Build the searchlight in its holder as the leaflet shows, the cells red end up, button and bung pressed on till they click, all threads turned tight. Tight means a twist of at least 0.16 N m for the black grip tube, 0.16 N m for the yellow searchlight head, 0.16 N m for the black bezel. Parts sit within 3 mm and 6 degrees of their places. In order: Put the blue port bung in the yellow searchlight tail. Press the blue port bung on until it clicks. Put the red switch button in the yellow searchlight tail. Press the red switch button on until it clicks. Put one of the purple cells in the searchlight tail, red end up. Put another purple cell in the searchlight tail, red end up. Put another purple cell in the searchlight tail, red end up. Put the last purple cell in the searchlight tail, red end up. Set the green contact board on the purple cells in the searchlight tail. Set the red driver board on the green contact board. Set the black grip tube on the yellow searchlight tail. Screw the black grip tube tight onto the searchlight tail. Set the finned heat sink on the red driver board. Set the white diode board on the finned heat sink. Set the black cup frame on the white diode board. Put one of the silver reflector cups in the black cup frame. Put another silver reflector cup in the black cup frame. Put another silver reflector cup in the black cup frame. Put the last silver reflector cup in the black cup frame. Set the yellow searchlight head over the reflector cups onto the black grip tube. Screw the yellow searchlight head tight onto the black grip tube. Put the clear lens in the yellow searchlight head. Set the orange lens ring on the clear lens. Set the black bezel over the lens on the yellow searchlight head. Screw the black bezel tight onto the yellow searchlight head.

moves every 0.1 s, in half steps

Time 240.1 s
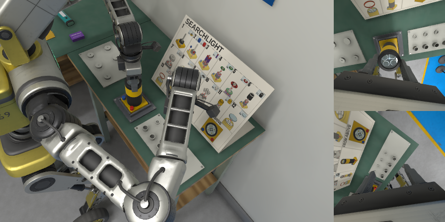C555 R518672351500600500484500401080e501629282 L482682402500600500520500402061e449623466

hold
hold
hold
L500494500
L500482500
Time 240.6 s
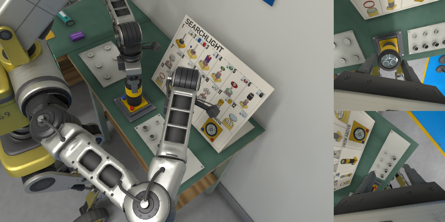C555 R518672351500600500484500401080e501629282 L482682402500600500520500402069e449623466

L498464503
L495444509
L480440523
L459452548
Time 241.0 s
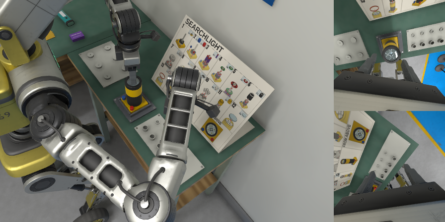C555 R519672350500600500484500401080e501629282 L480671404500600500520500402069e446618468

L442468566500500500521
L438478571
L441484568
L446486564e432500552
